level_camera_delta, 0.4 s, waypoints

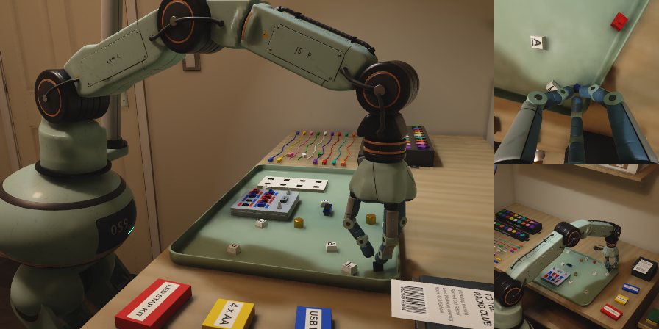R 194 312 593, -1 100 -1, 89 0 -47, 9, tips 0 -13 146, 11 6 147, -10 6 147. Base. Camera 352, -1 27 96, 100 4 0

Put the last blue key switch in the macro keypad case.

R502507497500500500491t500507500i492496500m506496500 B500500500
